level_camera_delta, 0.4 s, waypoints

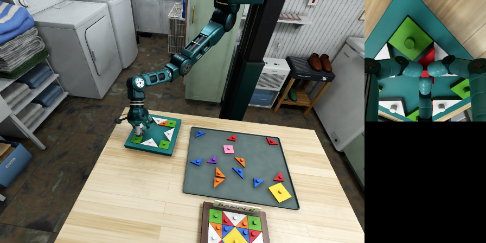R -177 687 576, 0 100 0, -4 0 100, 9, tips 0 -13 135, 11 6 136, -11 6 136. Base. Camera 732, 3 73 69, 100 -4 0

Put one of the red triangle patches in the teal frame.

R500513499499501500491t500513490i483490484m518490484 B500500500
